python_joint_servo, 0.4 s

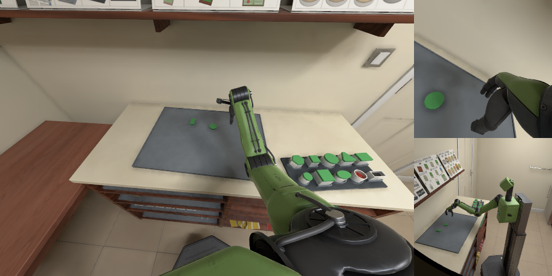R joints 41 19 83 -91 24, 650 -343 99, 0 0 -100, 85 -53 0, 64, tips 15 7 125, 24 86 125, 6 86 126, -10 40 66. Torso joints 689. Base. Head -18 48. Camera 125 -24 592, 64 -21 -74, -31 -95 0
arm.servo_j([0.717, 0.327, 1.440, -1.582, 0.411])
arm.gripper.move(0.064)
arm.move_thumb(0.015, 0.007, 0.125)
arm.move_index(0.024, 0.086, 0.125)
arm.move_middle(0.006, 0.086, 0.126)
arm.move_ring(-0.010, 0.040, 0.066)
torso.move(0.689)
base.move(0.000, 0.000, 0.000)
head.move(-0.314, 0.839)

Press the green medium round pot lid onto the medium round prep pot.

arm.servo_j([0.716, 0.330, 1.440, -1.580, 0.411])
arm.move_index(0.024, 0.085, 0.125)
arm.move_ring(-0.010, 0.041, 0.066)
base.move(0.000, 0.000, 0.127)
head.move(-0.312, 0.840)
